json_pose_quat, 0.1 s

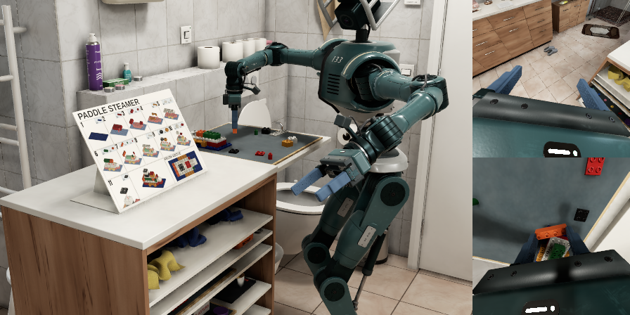R 442 -226 976, 0 0 -100, 6 100 0, 56. L 355 837 1098, 82 33 -47, 23 -94 -26, 110. Base. Camera 570 1891 1506, -6 -95 -30, -100 6 0
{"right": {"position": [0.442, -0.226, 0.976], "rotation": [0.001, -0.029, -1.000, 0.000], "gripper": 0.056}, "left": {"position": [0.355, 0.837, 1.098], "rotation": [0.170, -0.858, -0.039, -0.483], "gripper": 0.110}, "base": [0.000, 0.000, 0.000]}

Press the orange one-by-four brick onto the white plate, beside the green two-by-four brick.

{"right": {"position": [0.470, -0.217, 0.975], "rotation": [-0.004, -0.197, -0.980, 0.000], "gripper": 0.046}, "left": {"position": [0.356, 0.837, 1.098]}}
